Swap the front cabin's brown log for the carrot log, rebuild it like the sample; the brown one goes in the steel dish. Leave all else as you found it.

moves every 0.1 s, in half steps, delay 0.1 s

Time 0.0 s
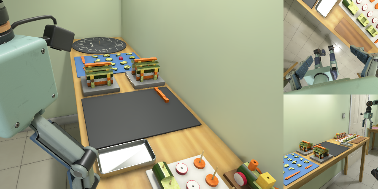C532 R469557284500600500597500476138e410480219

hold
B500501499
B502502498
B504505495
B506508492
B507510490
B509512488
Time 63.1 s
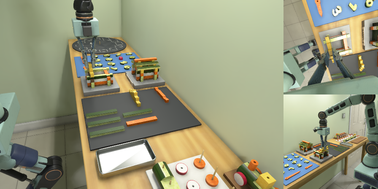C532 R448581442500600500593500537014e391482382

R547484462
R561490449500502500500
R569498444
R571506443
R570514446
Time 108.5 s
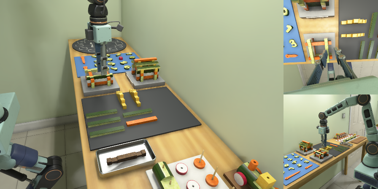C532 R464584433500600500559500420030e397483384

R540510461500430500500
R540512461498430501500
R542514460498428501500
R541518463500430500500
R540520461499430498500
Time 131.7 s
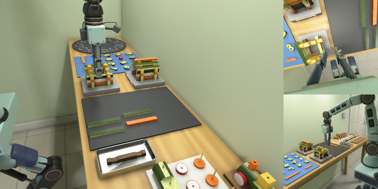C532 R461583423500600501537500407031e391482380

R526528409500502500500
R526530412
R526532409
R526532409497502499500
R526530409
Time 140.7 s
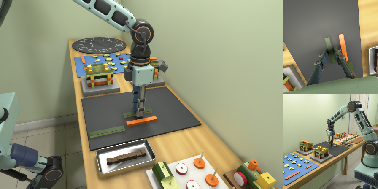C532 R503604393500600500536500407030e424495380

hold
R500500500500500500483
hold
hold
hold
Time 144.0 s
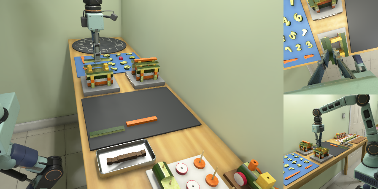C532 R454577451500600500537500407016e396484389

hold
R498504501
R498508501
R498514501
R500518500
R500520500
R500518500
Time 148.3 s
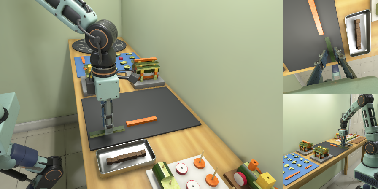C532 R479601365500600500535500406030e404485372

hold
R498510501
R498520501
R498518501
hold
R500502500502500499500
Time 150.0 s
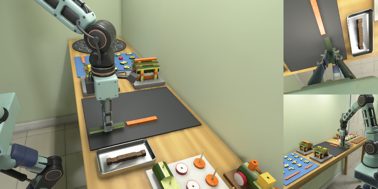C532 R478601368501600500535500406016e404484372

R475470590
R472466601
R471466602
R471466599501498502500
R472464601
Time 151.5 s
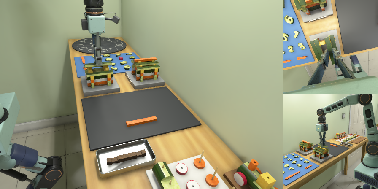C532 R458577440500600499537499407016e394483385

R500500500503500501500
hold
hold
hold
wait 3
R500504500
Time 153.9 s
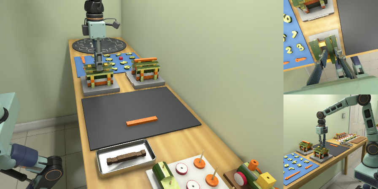C532 R458582441500600500537500407030e395483386

R516480479
R535492460
R552502438
R562512423
R565518419
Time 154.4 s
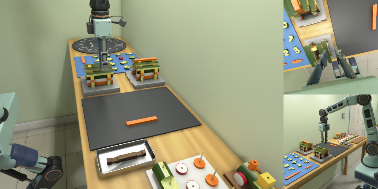C532 R467578430500600500537500407030e396483384

R565524419500502500500
R566528421
R567532420
R566534421
R564534422
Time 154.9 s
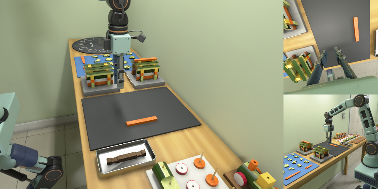C532 R485586408499600500536501407030e405486382

R564534422
R566536418499502498500
R566534421
R557532431
R542530448
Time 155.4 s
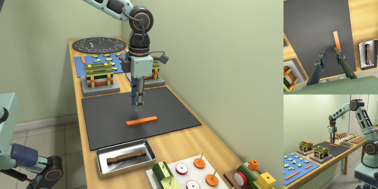C532 R503595386499600500535501406030e420493378

R522524474
R507518492
R502512499
hold
hold
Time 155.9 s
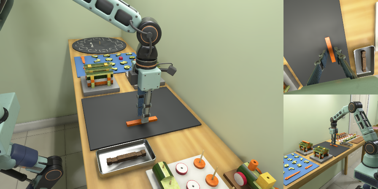C532 R508601381500600500535500406030e426496376

R498500501
hold
R500506500
R498518501498500501500
R497520499
R500512500
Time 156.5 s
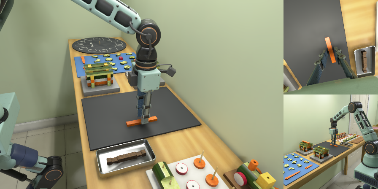C532 R507602381500600500535500406030e427497377

hold
hold
R500500500500500500483
hold
hold
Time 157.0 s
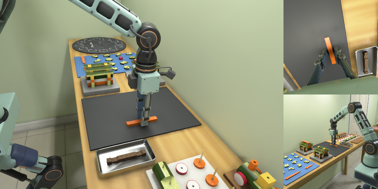C532 R507604381500600499535500406030e427497377

hold
hold
hold
R500492500
R498482504
R489476513
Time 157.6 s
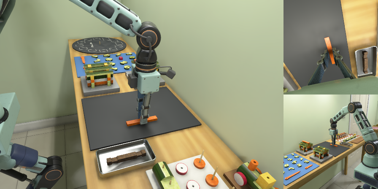C532 R507603381500600499535500406017e427497377

R478472526
R462468550
R446466567
R440464576
R441462575
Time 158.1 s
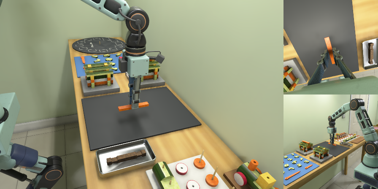C532 R497595393500600499535499406017e418492379

R441462575
R440464576
R441464575503498501500
R442464577
R441468575
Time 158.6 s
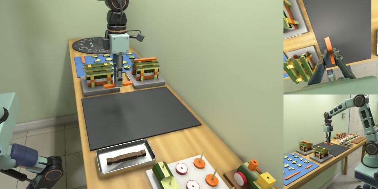C532 R481584414501600500536500407017e405486382

R441472575
R440474576
R441478575500498500500
R442484577
R445490573
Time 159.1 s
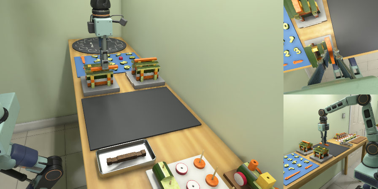C532 R464577435501600499537499407017e396483384

R457496557
R473500534
R487502517
hold
hold
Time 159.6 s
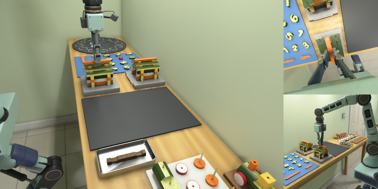C532 R456576446500600500537499407017e394483387

hold
hold
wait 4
R500504500
R500508500
R500510500
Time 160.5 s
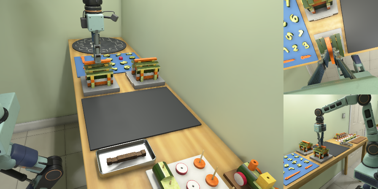C532 R456577446500600500537500407017e395483387

R500510500
R500510500
R500508500
hold
hold
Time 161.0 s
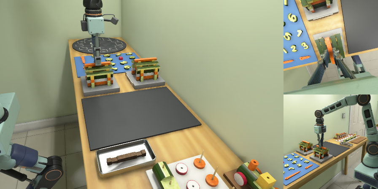C532 R456579446500600500537500407017e395484387

R500500500500498500513
hold
hold
hold
R500498500
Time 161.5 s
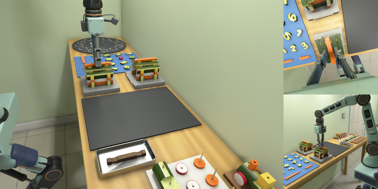C532 R456580446500600500538500407030e395484387

R500486500
R499470498500500500540
R485458495500500500540
R471454489500500500540
R445452481500500500540
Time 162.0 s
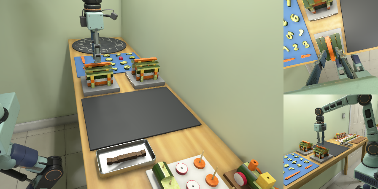C532 R455574445500600500538500407042e393483386

R430450473501502502540
R438454476500502500540
R459466484500500500540
R480482493499498503540
hold
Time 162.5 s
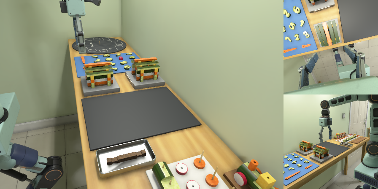C532 R440562440501600501537500407112e379480376

R501500502498500501500
hold
hold
hold
hold
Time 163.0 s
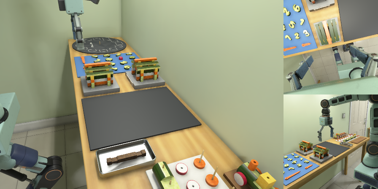C532 R439561440500600500538500407138e379480376

hold
hold
hold
hold
hold
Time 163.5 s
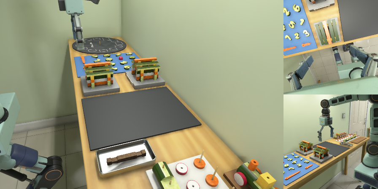C532 R439561440500600500538500407138e379480376

hold
hold
hold
hold
hold
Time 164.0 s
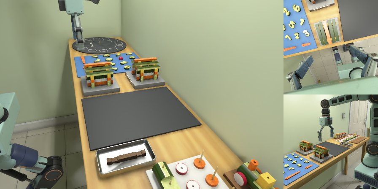C532 R439561440500600500538500407138e379480376

done
